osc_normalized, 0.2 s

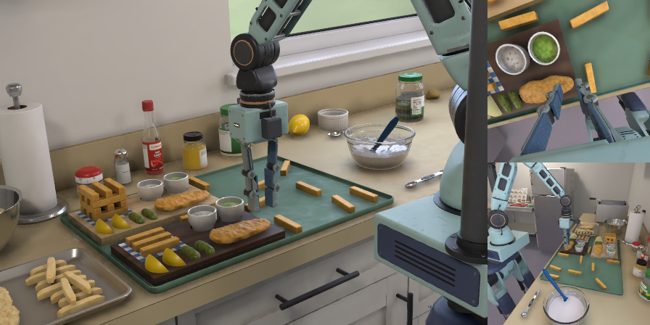R 375 198 78, 0 1 -100, 6 -100 0, 27. Base. Camera -625 803 541, 82 -47 -32, -51 -86 -6

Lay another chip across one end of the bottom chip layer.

[-0.026, -0.213, -0.069, 0.001, 0.000, -0.010, 0.60, 0.000, 0.000, 0.000]
